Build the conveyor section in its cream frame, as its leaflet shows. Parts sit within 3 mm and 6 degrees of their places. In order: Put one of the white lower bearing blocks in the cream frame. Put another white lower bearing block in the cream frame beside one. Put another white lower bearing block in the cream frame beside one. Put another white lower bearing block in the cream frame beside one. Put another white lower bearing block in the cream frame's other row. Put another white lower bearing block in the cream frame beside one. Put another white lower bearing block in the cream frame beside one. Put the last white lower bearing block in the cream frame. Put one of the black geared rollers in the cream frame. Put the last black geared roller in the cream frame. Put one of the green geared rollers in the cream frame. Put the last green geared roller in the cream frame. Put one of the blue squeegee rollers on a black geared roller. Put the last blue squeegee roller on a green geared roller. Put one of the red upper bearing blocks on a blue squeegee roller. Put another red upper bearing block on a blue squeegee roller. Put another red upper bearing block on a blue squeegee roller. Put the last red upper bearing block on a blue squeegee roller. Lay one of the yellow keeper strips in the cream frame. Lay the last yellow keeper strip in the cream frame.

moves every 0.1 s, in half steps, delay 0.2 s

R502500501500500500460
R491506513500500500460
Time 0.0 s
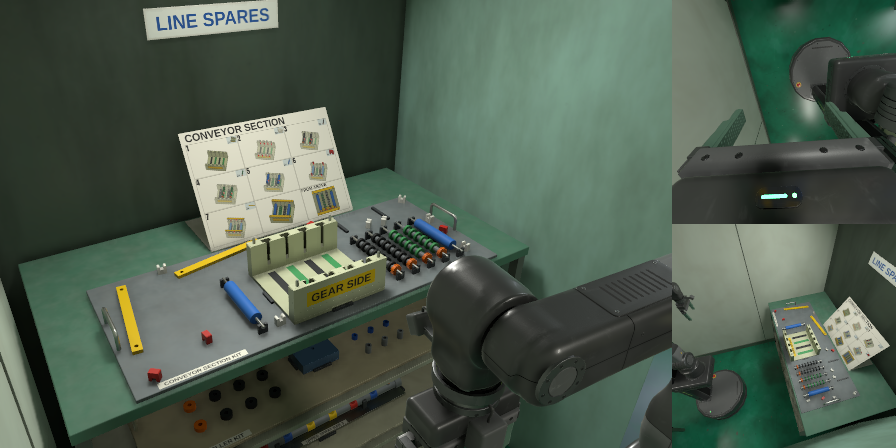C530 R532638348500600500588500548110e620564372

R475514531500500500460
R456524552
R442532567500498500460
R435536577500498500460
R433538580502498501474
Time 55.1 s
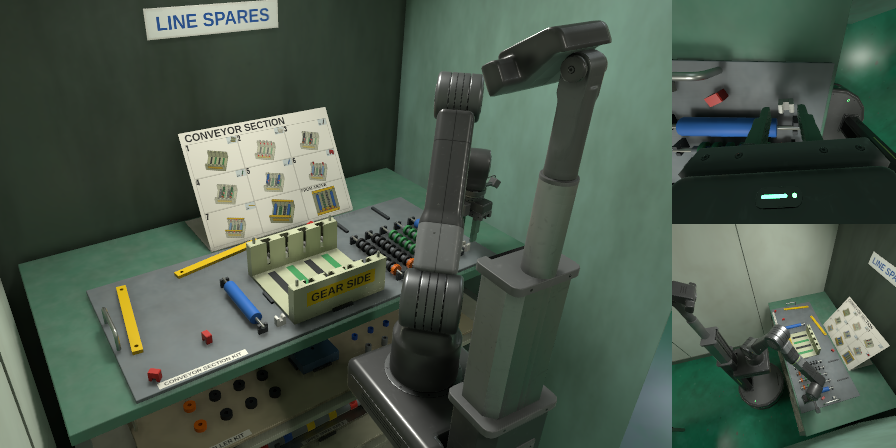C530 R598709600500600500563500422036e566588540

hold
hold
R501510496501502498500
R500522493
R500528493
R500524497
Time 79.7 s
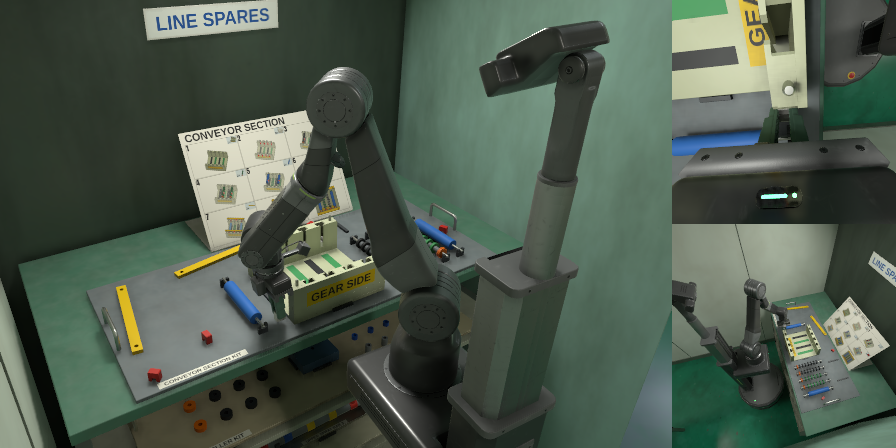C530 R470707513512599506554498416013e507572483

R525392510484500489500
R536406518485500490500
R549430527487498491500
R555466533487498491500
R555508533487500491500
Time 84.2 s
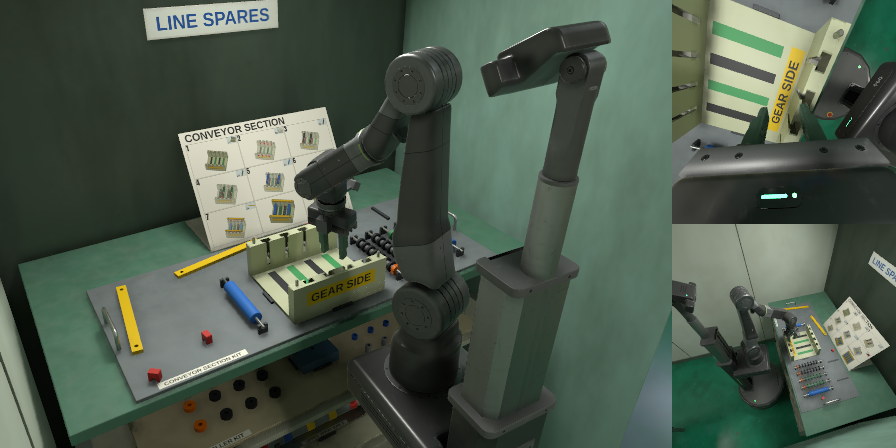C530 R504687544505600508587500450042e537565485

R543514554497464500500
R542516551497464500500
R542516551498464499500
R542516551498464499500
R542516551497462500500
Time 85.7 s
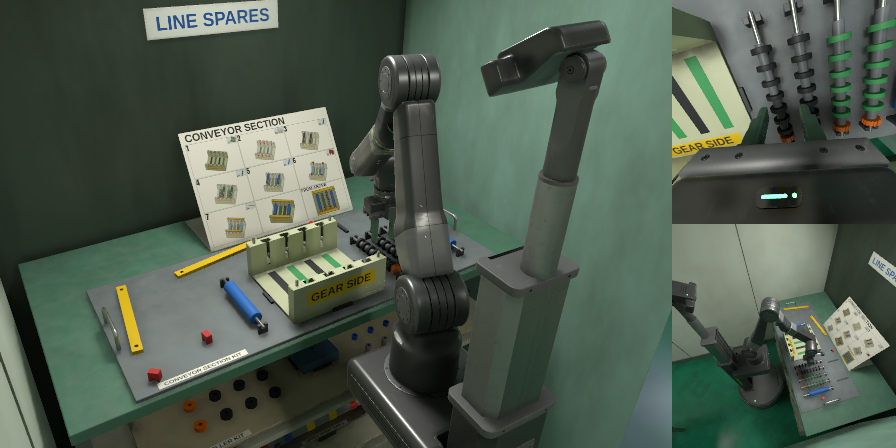C530 R538702586499600500589501546042e537576524

R518514520500494500500
R509508511500498500500
R503502502
hold
hold
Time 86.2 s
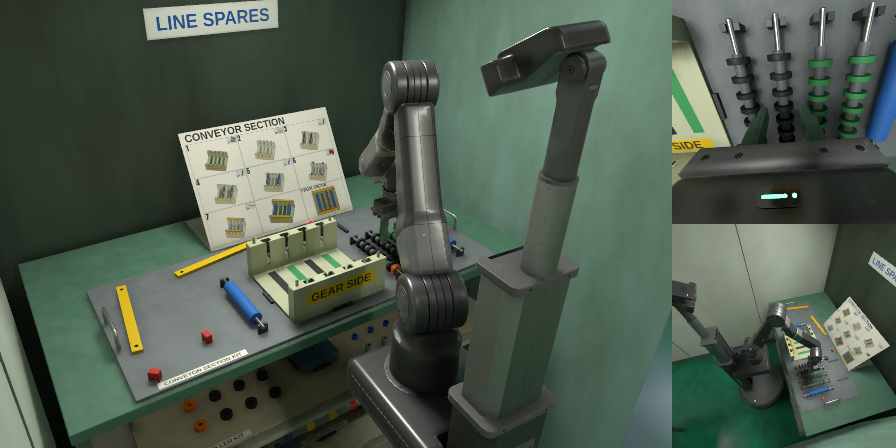C530 R543707592500600499584500555042e538580530

hold
hold
R499498494
hold
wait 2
R501508496
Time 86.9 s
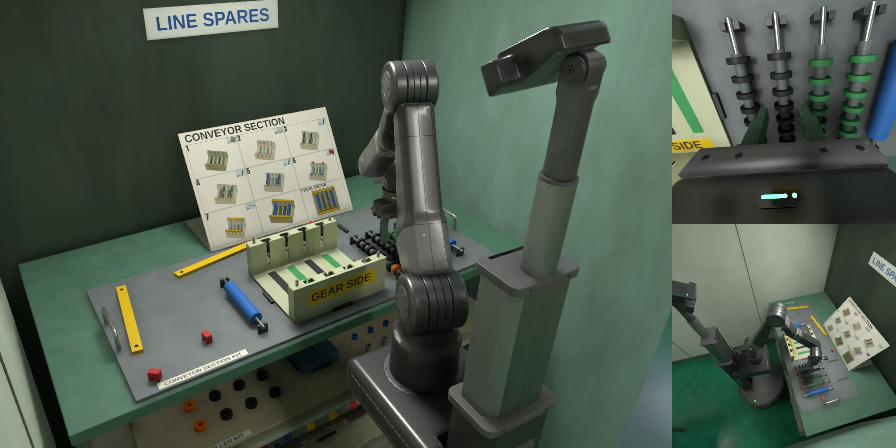C530 R542706592500600500584500555042e538580529

R502520494
R502530494
R501534496
R500530497
R500524497
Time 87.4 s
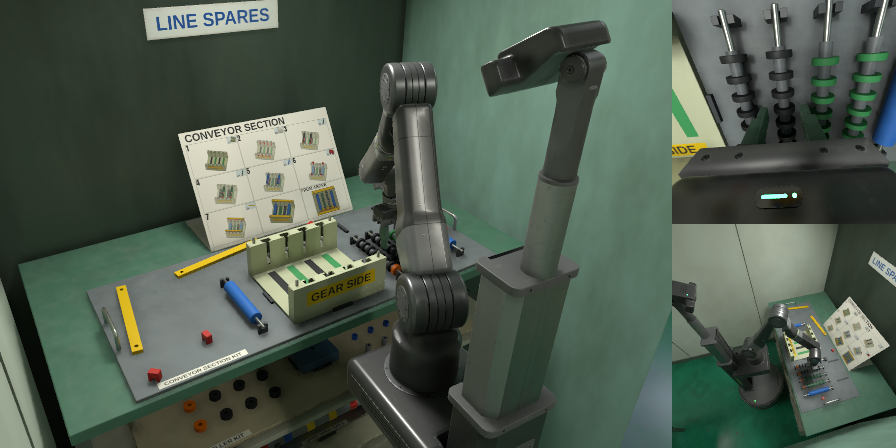C530 R543712591500600500584500555042e538582533

R501512498
hold
hold
hold
R500498497502500501460
R500498497502500501460
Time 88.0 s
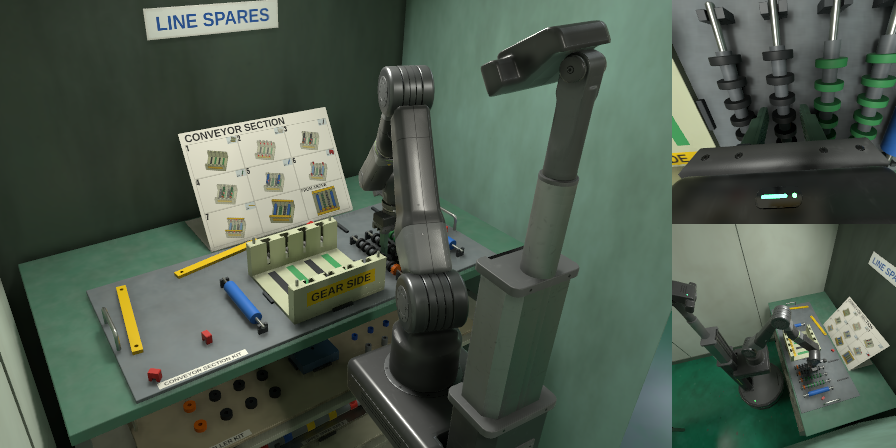C530 R543716591500600500584500555042e537583535

R500498497501500498460
hold
R500498497500500500469
hold
R500494497
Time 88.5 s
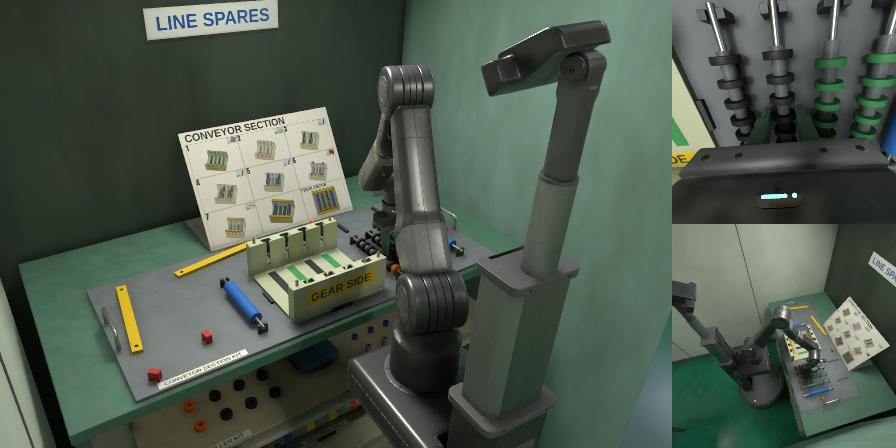C530 R543716591500600500584499555031e537583535

R500474497
R495448497
R482422487
R467410477
R451416466
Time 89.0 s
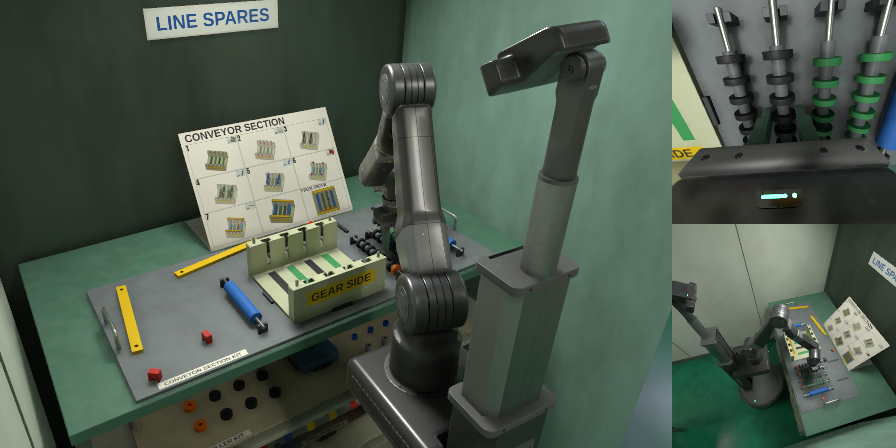C530 R542709591500600500584500555031e538579528

R438428456
R425444450
R420456447
R417468444
R414478442
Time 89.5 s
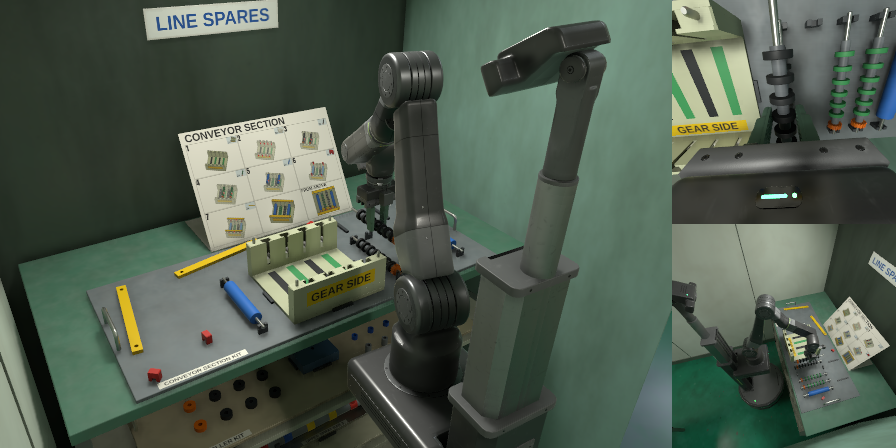C530 R526690580501600501584499555031e535570509

R411490442
R414500442
R422512448
R433522456
R456528472
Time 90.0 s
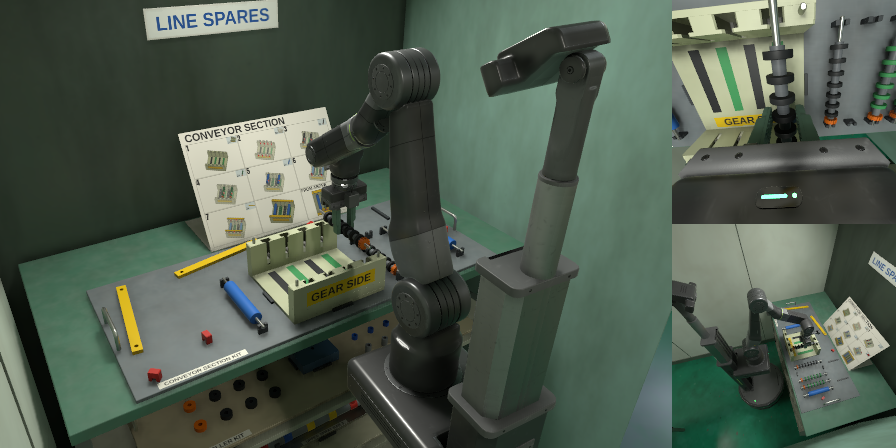C530 R504687566501600501584499555031e530568500

R479526485
R492514494499500502500
R500504497
hold
hold
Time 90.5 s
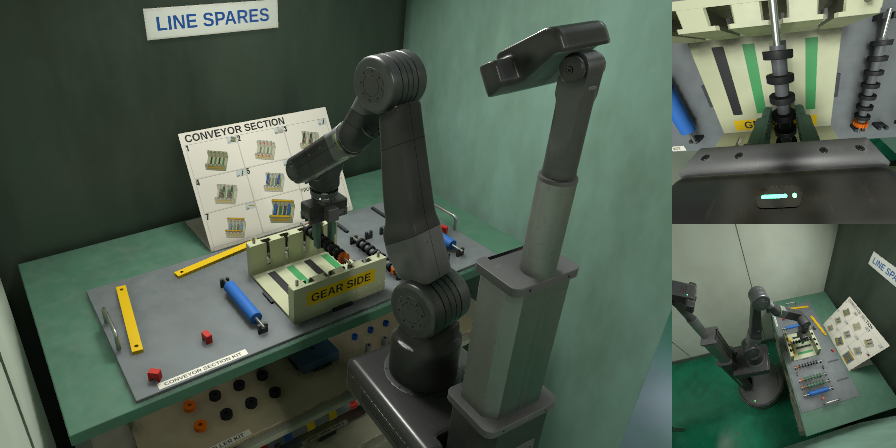C530 R495692560500600500584500555031e526570501

hold
hold
hold
R502500501
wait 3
R501502498
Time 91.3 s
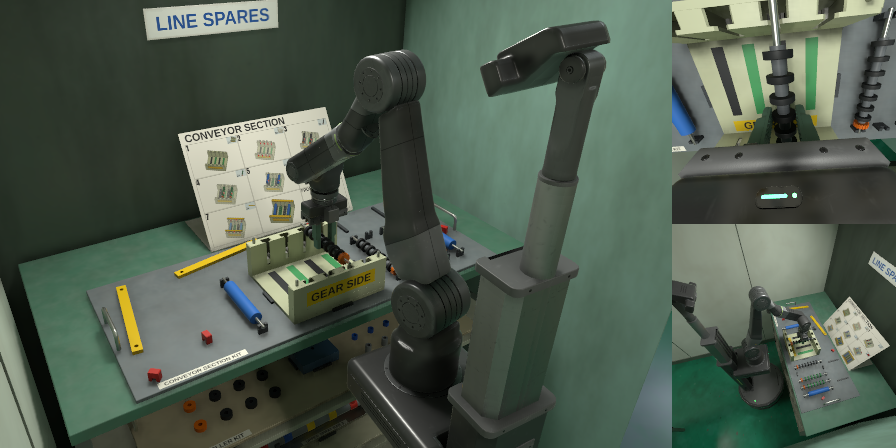C530 R495693561500600500584500555031e525570501

R502508497
R502512497
R501512498
R501514498
R501520498
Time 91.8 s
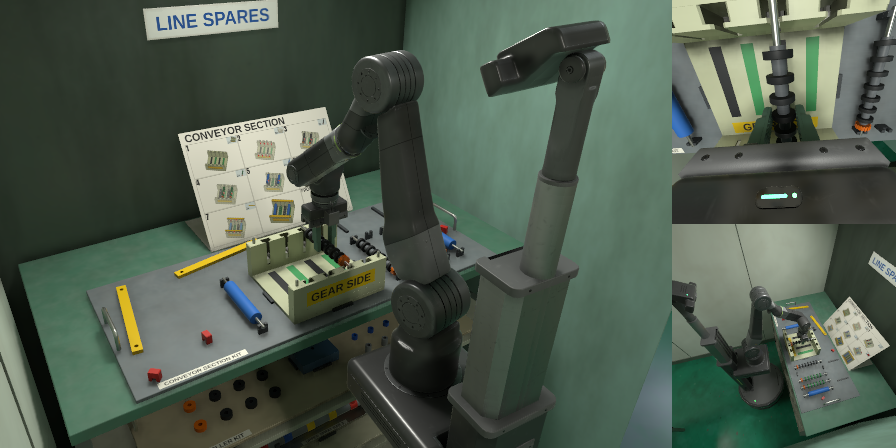C530 R495695560500600500584500555031e524570503

R501528498
R501536498
R500536500
R501532498
R501524498
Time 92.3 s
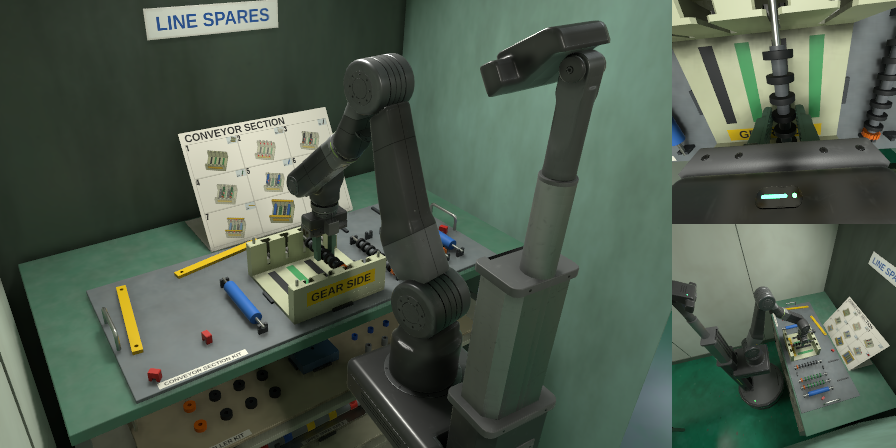C530 R495704561500600500584500555031e520573507

R501518498
R501512498
R501508498
hold
R503500500
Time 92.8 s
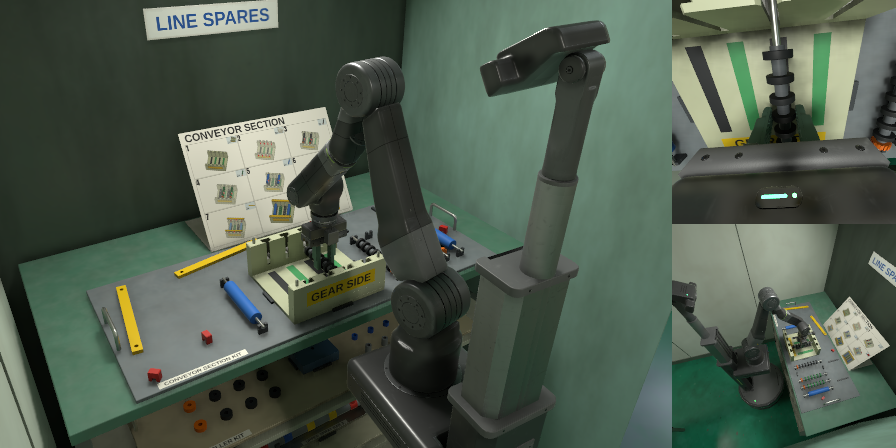C530 R495709560500600500584500555031e517575511

hold
hold
R501500498498500499511
hold
hold
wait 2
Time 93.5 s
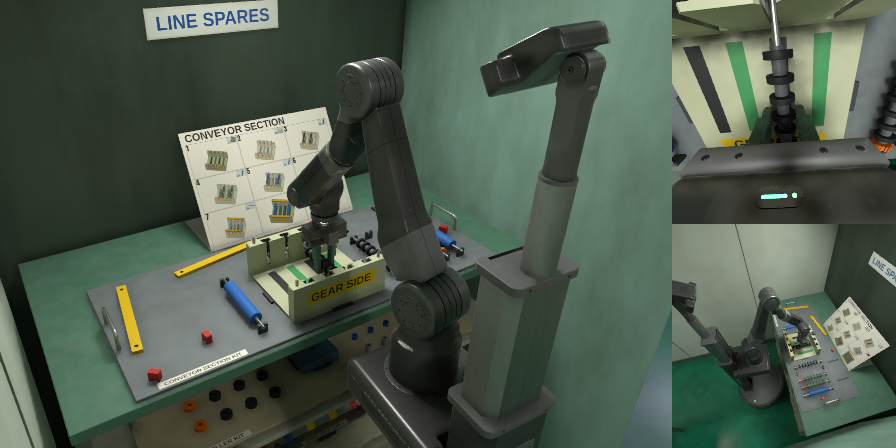C530 R495709561500600500584500555031e517575511

hold
hold
hold
R501474498
R504452501
R520446509
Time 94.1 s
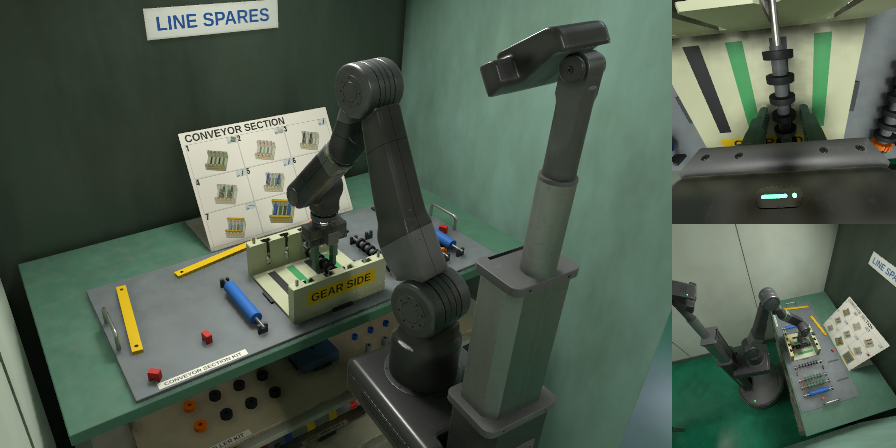C530 R495707561501600499584500555042e518575510

R540456523
R563474542
R585494557
R596510562
R594520561503500500500
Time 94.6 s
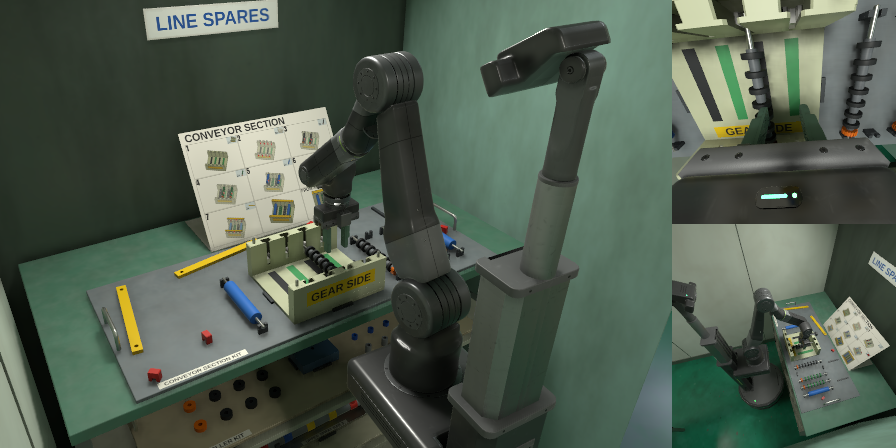C530 R508698569500600499584500555042e527572509

R588526556
R579528551
R557526537
R535522520
R514512508
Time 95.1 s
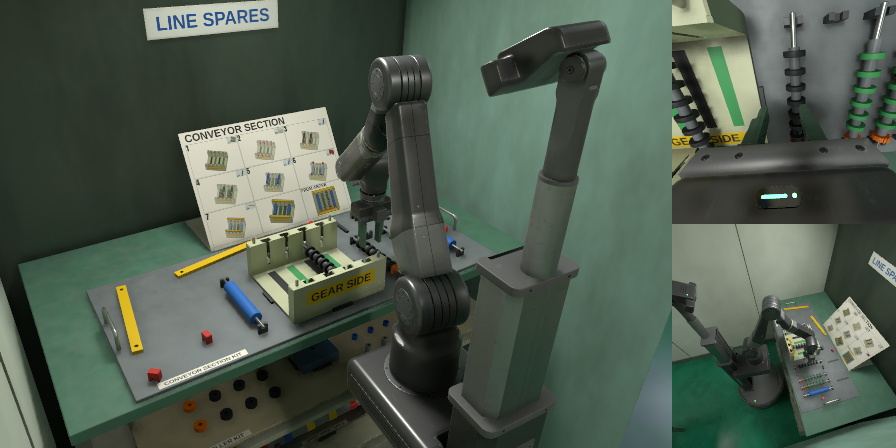C530 R529705583500600500584500555042e533576522

hold
hold
R500498497
hold
hold
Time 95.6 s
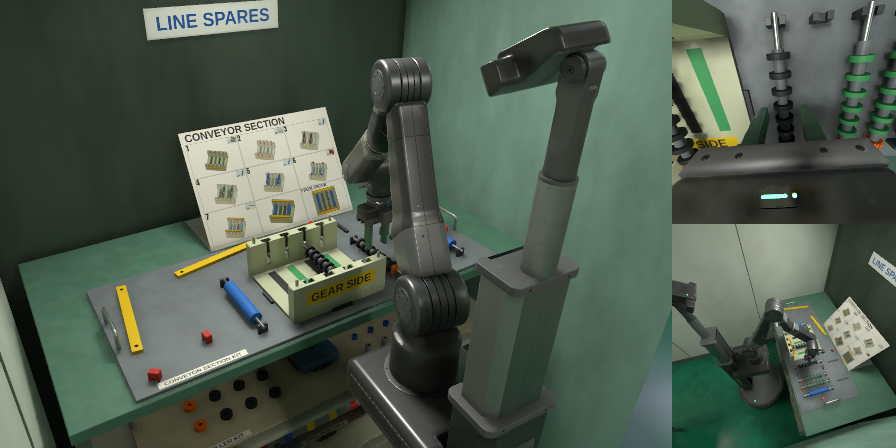C530 R531706584500600500584500555042e533577524

R501510496
R502520494
R502530494
R501534496
R500532497
R500524497
R500512497
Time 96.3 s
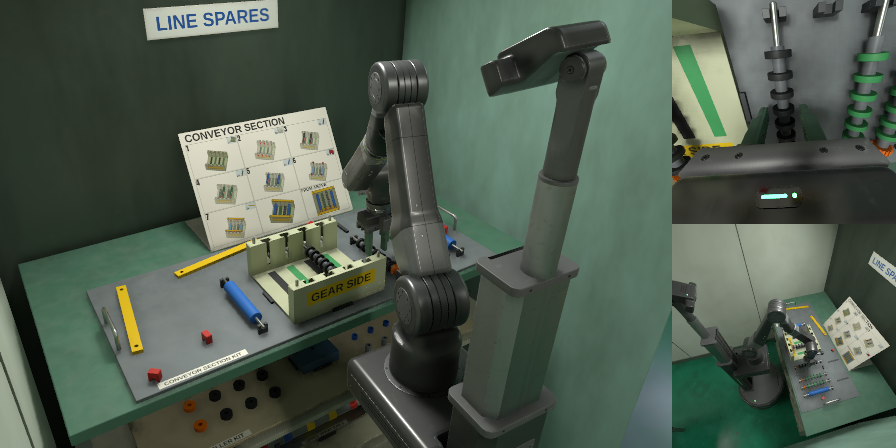C530 R531713584500600500584500555042e532580529

R501502498
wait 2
R500498497500500500460
R500498497500500500460
R501498498500500500460
R501500498
hold
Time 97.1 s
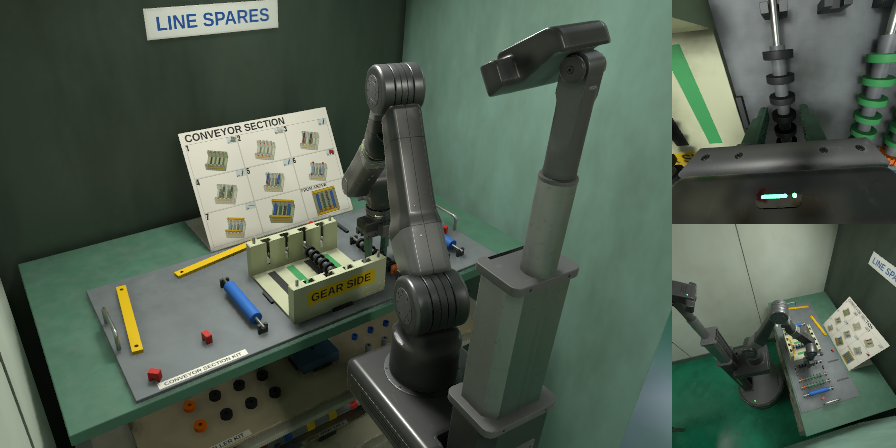C530 R531716584500600500584500555038e531581530

R500498497500500500469
R500494497
R498472499
R497442498
R486414488
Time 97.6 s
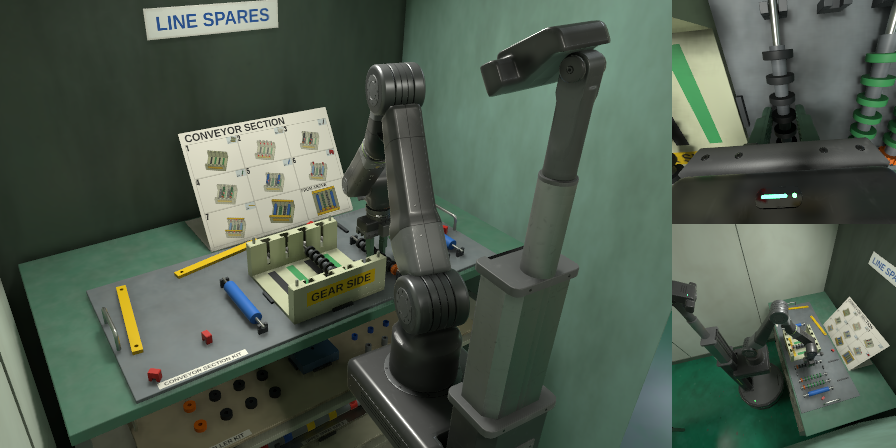C530 R531714584500600500584500555031e532580529

R473400479
R454404468
R438416459
R424434452
R417450444
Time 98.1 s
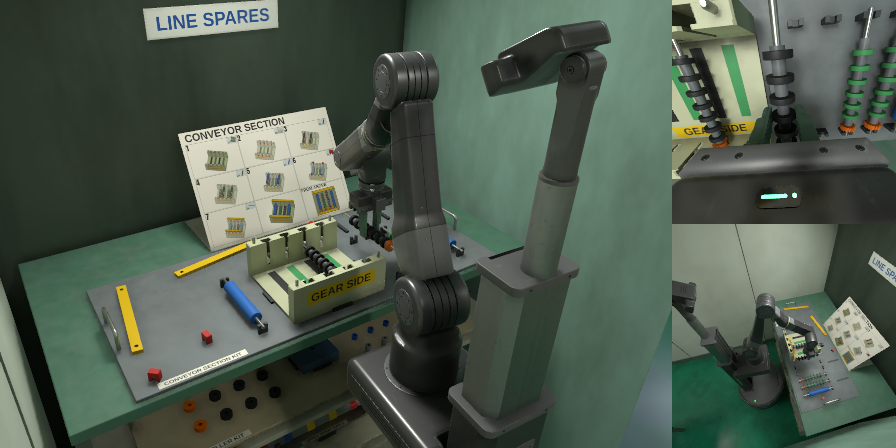C530 R522691578501600500584499555031e534571509

R412466441
R409478439
R407490437
R404500438
R406510439
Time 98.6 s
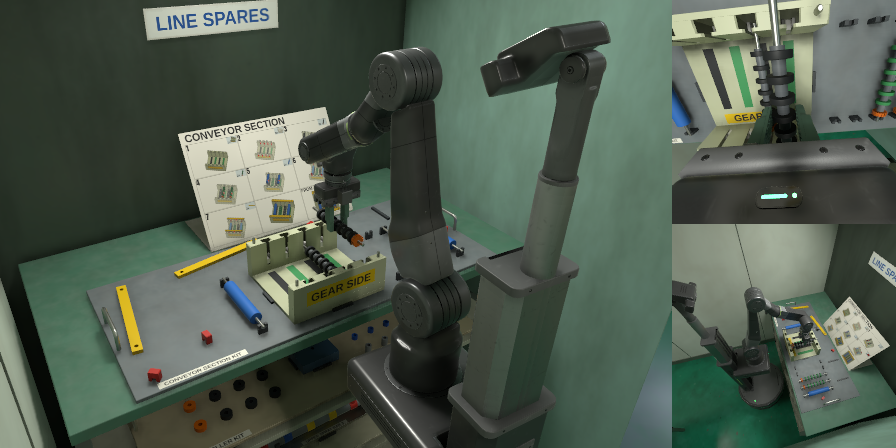C530 R498682562501600500584499555031e531567496

R408518440
R415530443
R427536451
R451536468
R475530483
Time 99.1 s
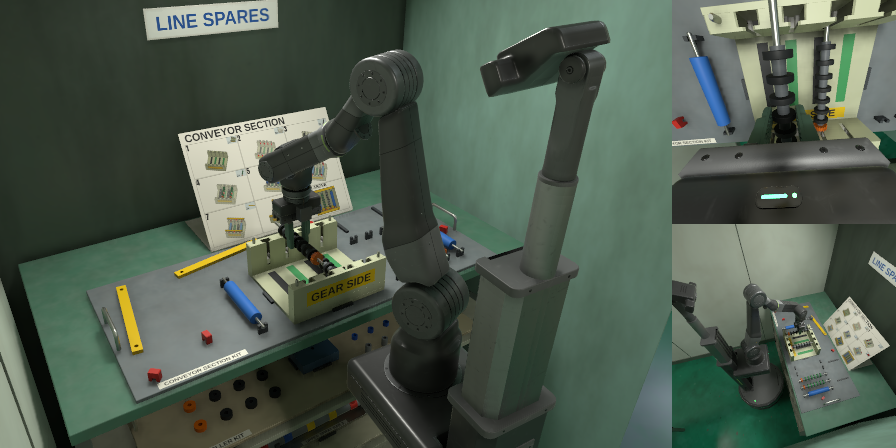C530 R474689546501600500584499555031e521569494

R493518493
hold
hold
hold
hold
R502506501
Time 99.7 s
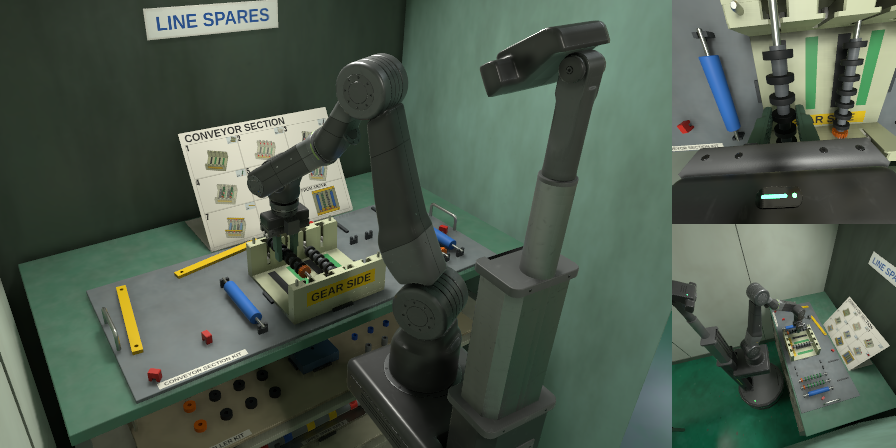C530 R472692545500600500584500555031e517570495

R502512501
R503514500
R501512498
R501514498
R503520500
R503528500
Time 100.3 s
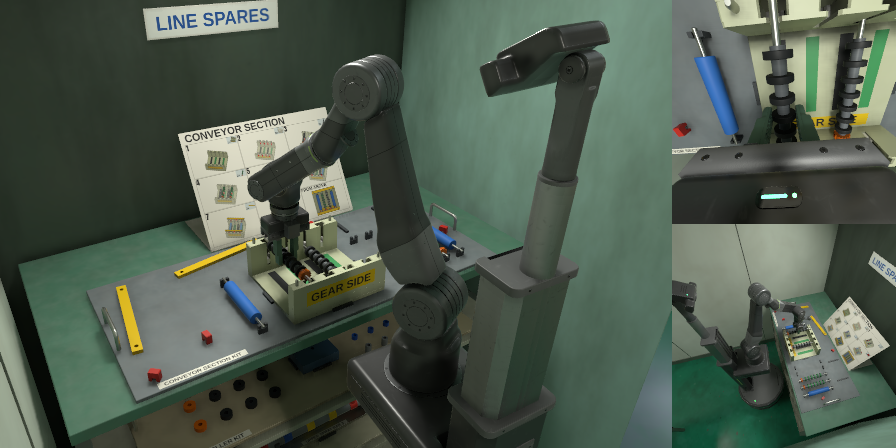C530 R472696545500600500584500555031e515572497

R503536500
R501536498
R501532498
R501524498
R503518500
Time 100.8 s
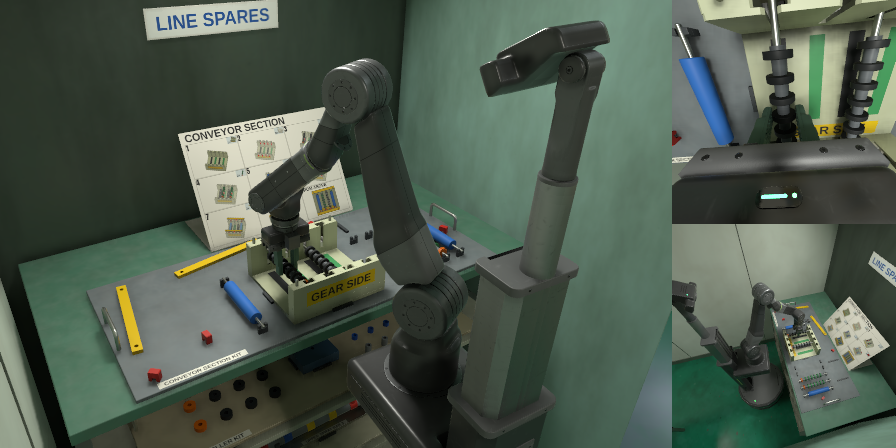C530 R472705545500600500584500555031e509575501

R503512500
R503508500
hold
R501500498
hold
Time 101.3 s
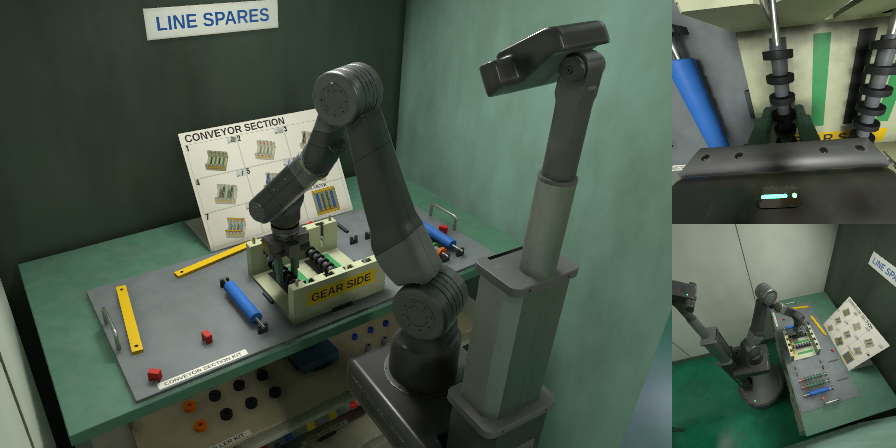C530 R472709545500600500584500555031e507576502

hold
R501500498498500499511
hold
hold
hold
hold
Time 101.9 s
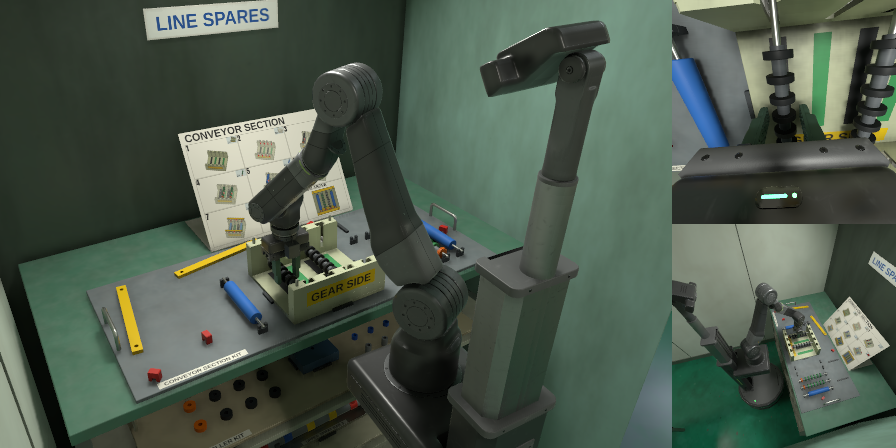C530 R472709545501600500584500555042e507576502

hold
R503474500
R506450502
R520440509
R538446522
R563458539
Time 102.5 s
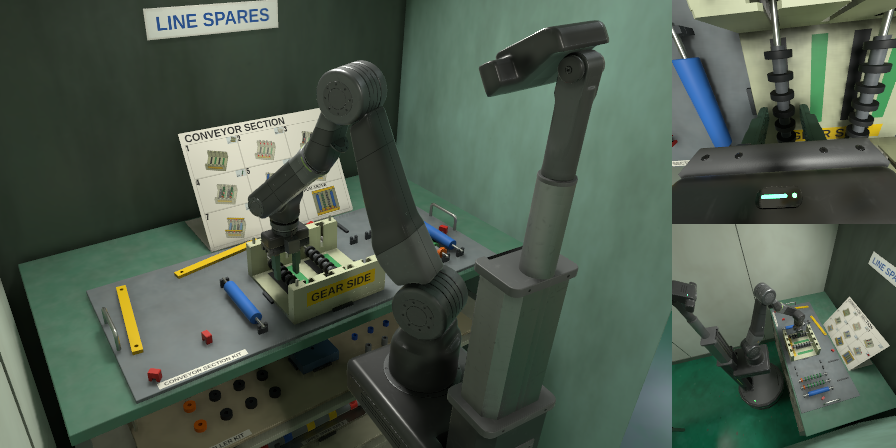C530 R473702546501600499584500555042e512573499

R582472550
R593484555
R596492558
R596498558502500501500
R595502557
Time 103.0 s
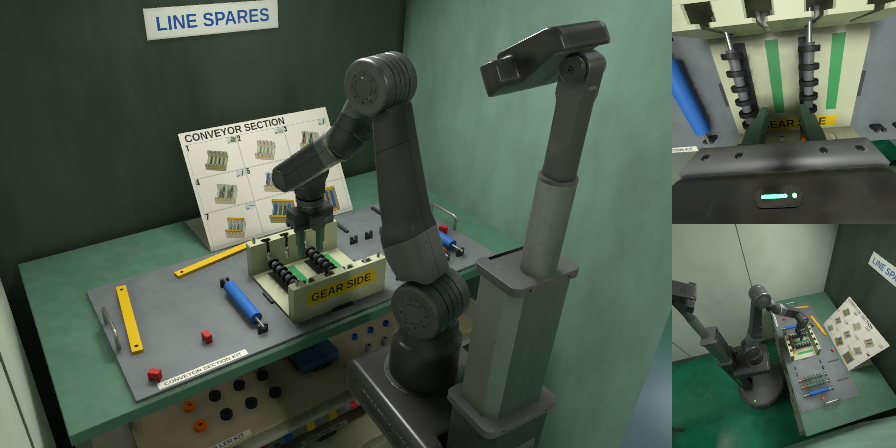C530 R492694558500600499584500555042e524570502

R595506557
R596508558
R596510558
R594512558
R594514558
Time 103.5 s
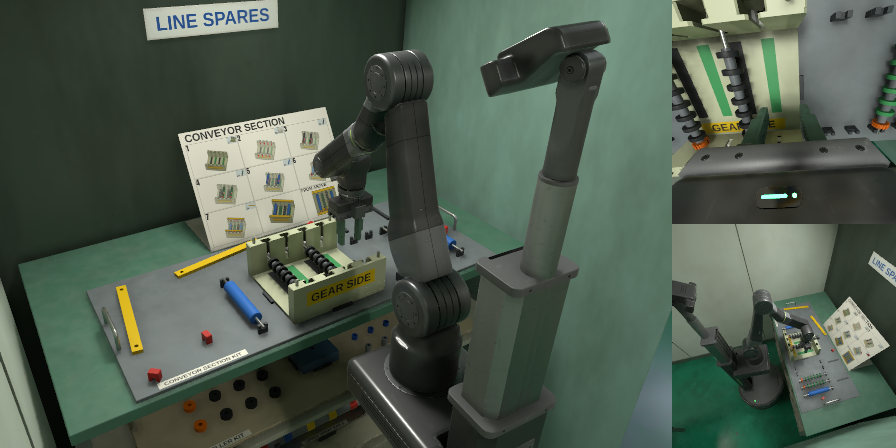C530 R517695573499600499584501555042e532571511

R594514558
R595516557
R593516555
R593518555
R590520556
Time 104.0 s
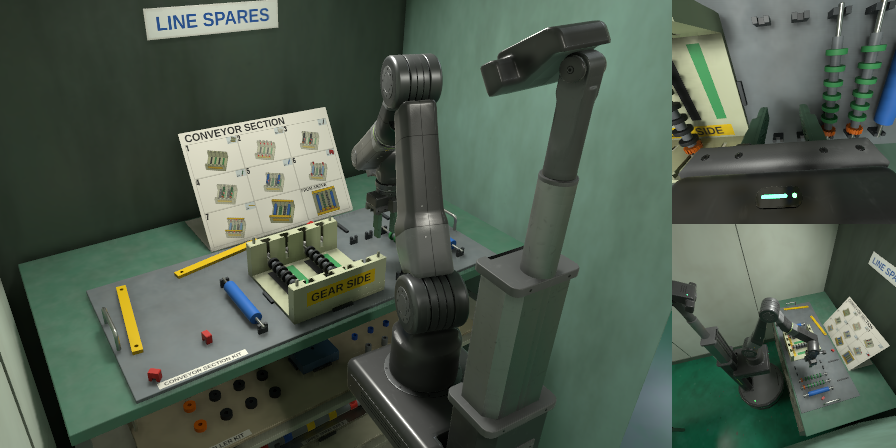C530 R542699589499600499584501555042e540576524

R585522552
R576520546
R556518532
R533514519
R515506506
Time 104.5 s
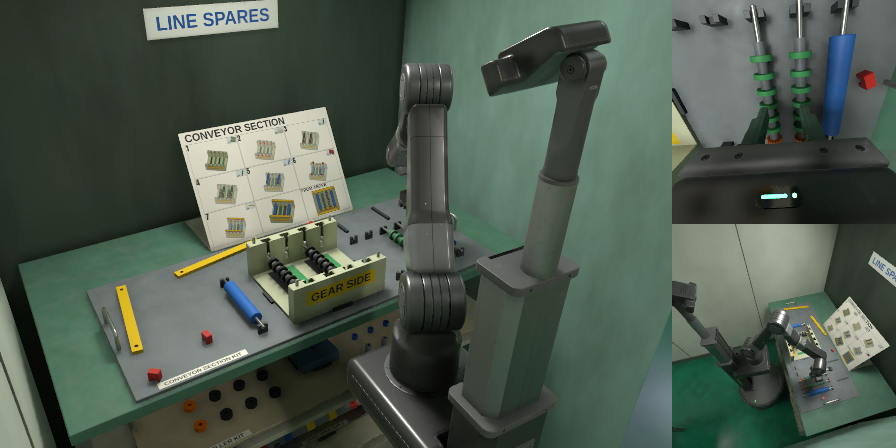C530 R564705603499600499584501555042e549584537

hold
hold
hold
hold
hold
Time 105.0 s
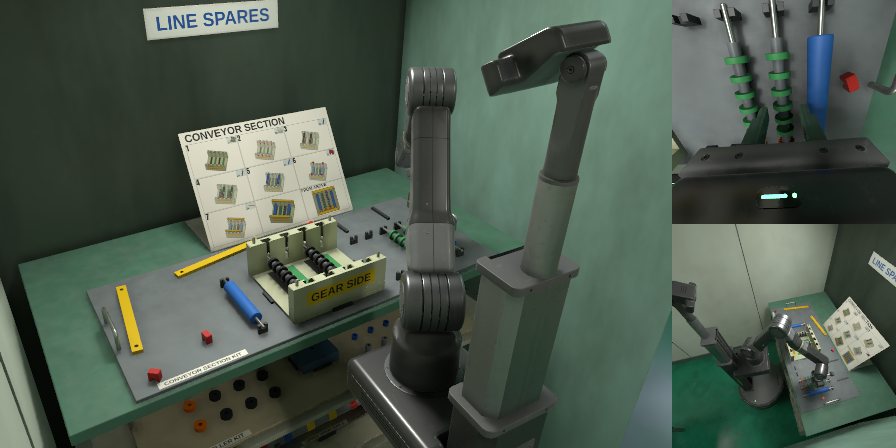C530 R568706605500600500584500555042e550585539

R497498498
hold
R498498496
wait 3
R499508494
R500520493
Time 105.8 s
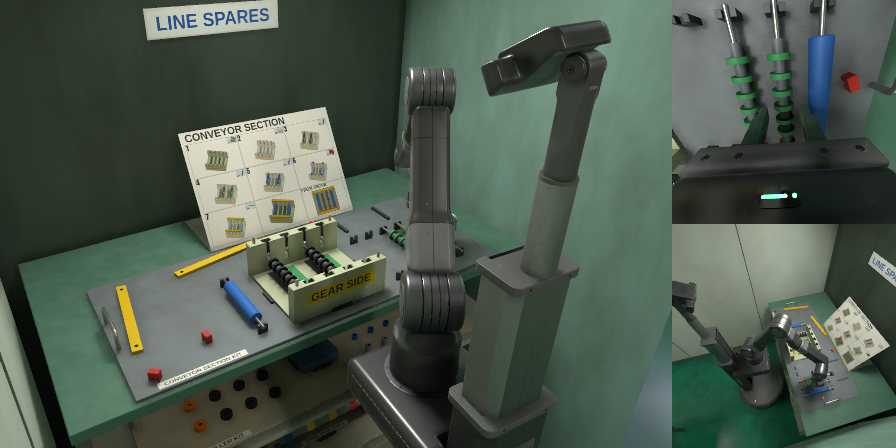C530 R567706604500600500584500555042e550585539

R500530493
R501534496501500498500
R501530496
R500522497
R500512497
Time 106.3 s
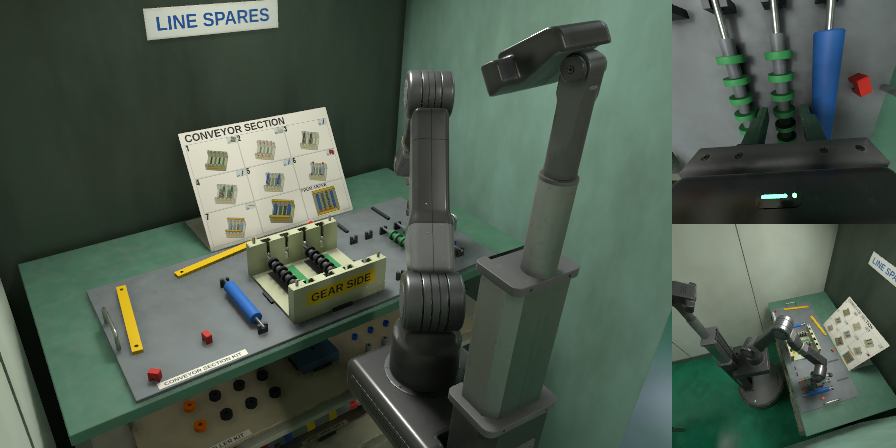C530 R567714604501600500584500555042e550588542

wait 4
R500498497500500500460
R500498497500500500460
R500498497500500500460
hold
hold
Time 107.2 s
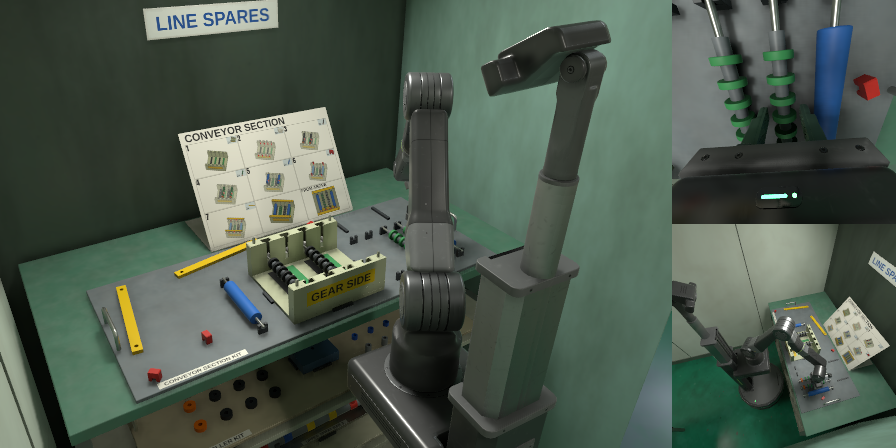C530 R567716604501600500584500555042e550589543

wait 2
R500498497500500500468
R498494496
R498472496
R493446495
R479422485
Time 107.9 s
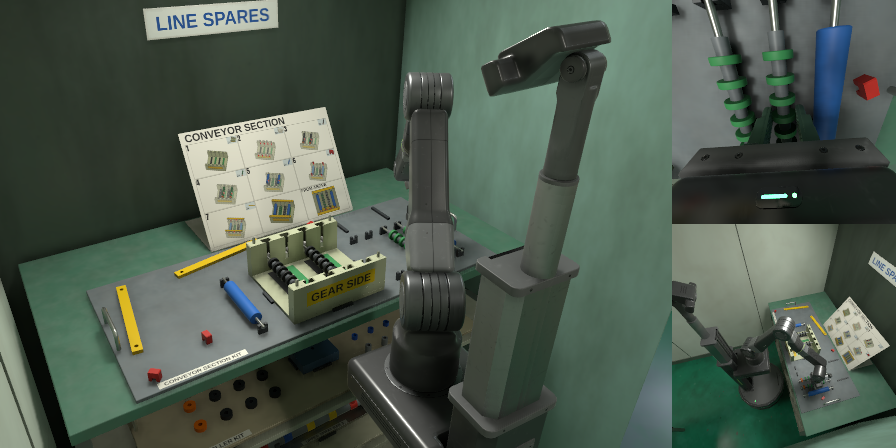C530 R568715604501600500584500555031e550588542

R462412474
R446418462
R432432455
R422448448
R417458444
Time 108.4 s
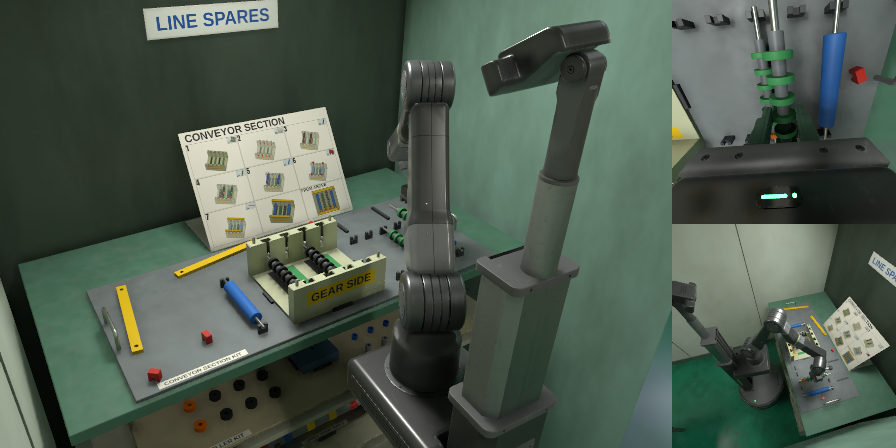C530 R558696598501600500584499555031e545577526

R415468443
R414476442
R412482441
R412488441
R412496441
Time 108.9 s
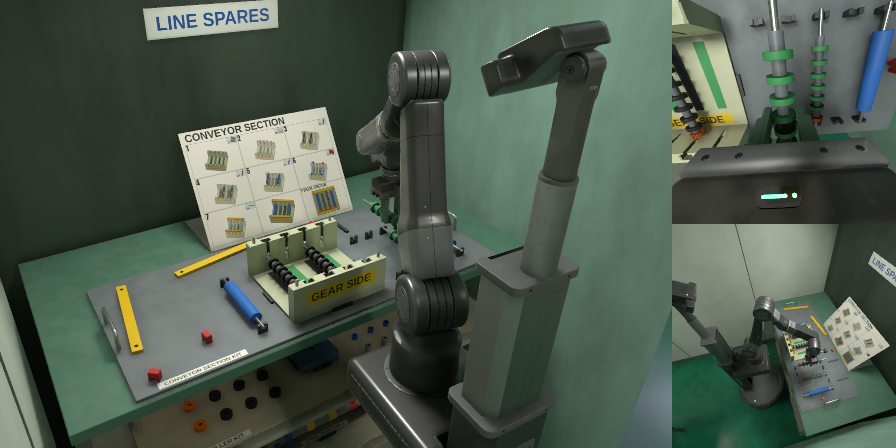C530 R536687583501600500584499555031e538570509

R412504444
R419514448
R432522455
R454526468
R475524483
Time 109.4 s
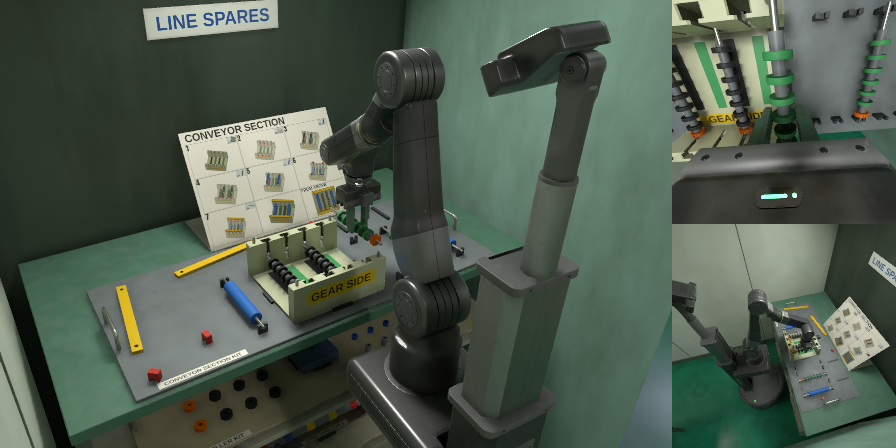C530 R513688569501600500584499555031e532568502

R492514494
hold
hold
hold
hold
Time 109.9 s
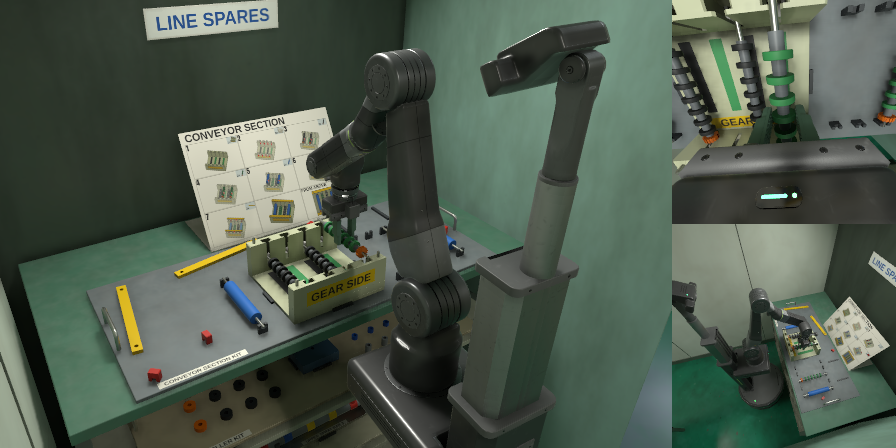C530 R508692565501600500584500555031e530569503

R503498500
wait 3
R501506498
R503512500
R502514501
R501512498
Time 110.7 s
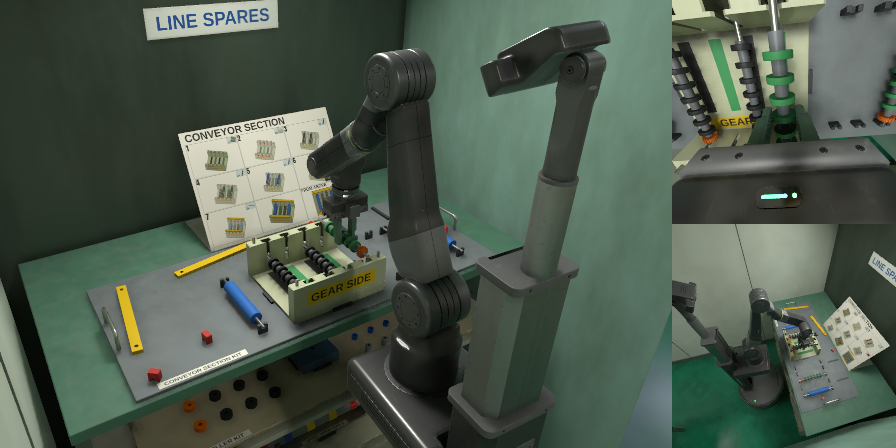C530 R509693566501600500584500555031e529570504

R500514497
R501518498
R501528498
R501536498
R501536498
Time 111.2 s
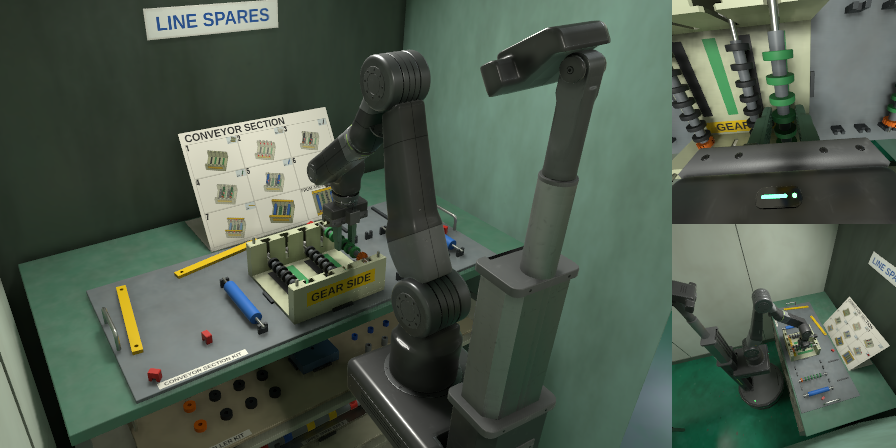C530 R509698566501600500584500555031e527571508

R501532498
R501524498
R501518498
R501512498
R501508498
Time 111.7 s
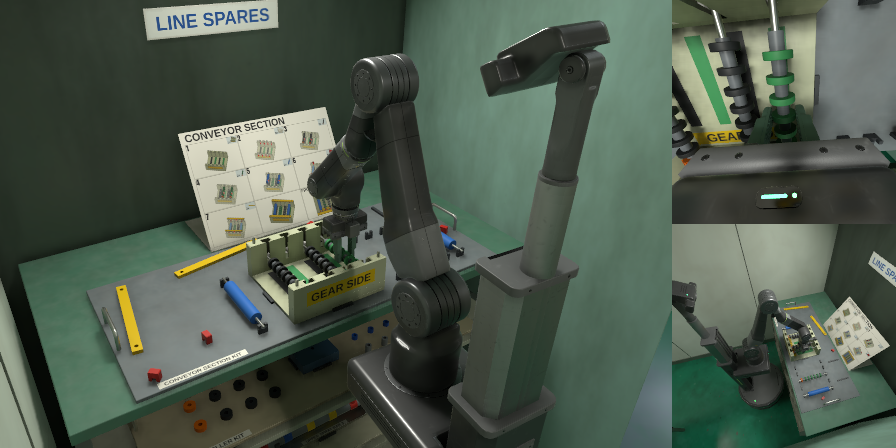C530 R509708566501600500584500555031e523574513

R501504498
hold
hold
R501500498500500500511
hold
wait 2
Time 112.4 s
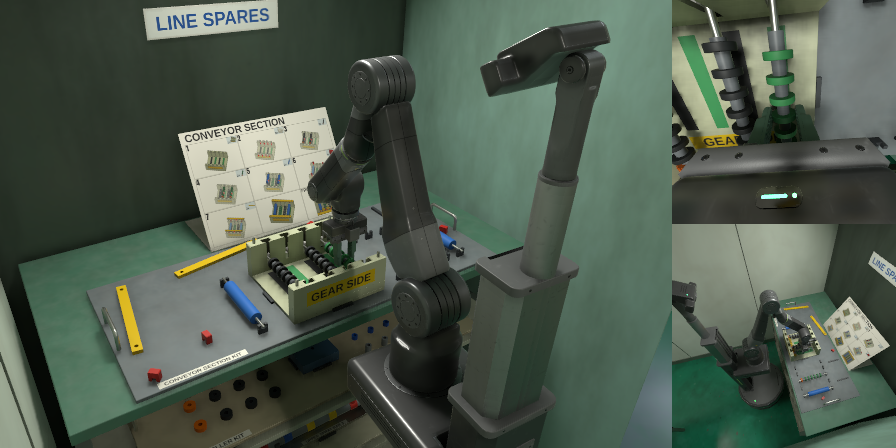C530 R509709566501600500584500555031e523575514

hold
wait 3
R501478498
R503458500
R509452504
R522458513
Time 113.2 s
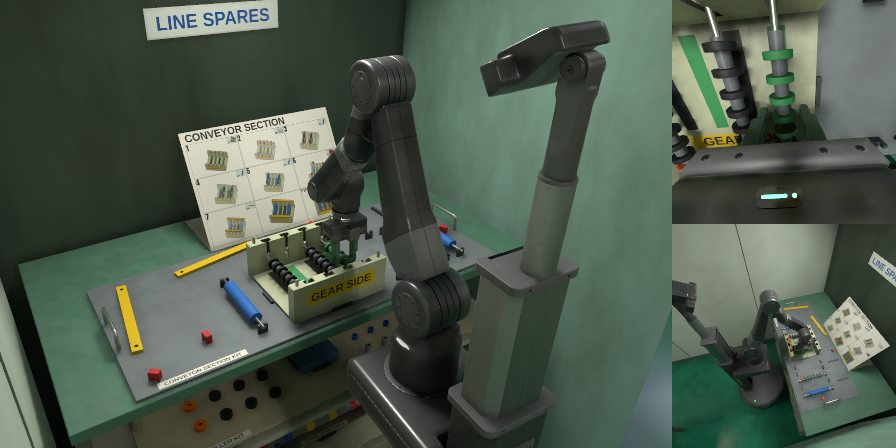C530 R509706566501600500584500555042e525573511

R547470530
R571482545
R583494553
R586502555
R586508555
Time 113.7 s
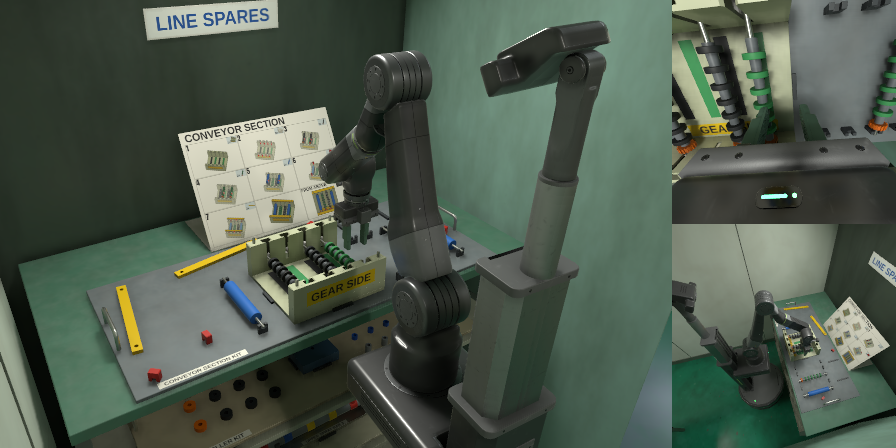C530 R520698574500600500584500555042e532572512

R584512554
R583516553
R581518552
R576520548
R565520540
